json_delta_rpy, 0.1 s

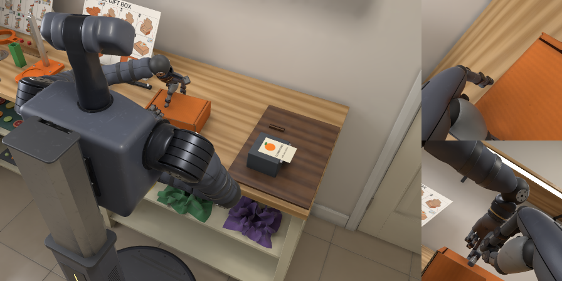R 411 110 916, 90 23 -36, 35 9 93, 0, tips 14 39 124, 23 47 125, 6 49 125, -10 41 60, -22 40 55. L 567 111 876, -7 11 -99, -100 5 7, 96, tips 14 13 122, 23 -102 126, 6 -106 125, -10 -40 66, -22 -39 60. Base. Camera -452 -531 1815, 65 31 -70, 45 -89 2

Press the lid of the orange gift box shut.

{"left": {"grip": 0.90, "thumb": {"thumb_x": -1.5, "thumb_y": 0.0, "thumb_z": 0.3}}}
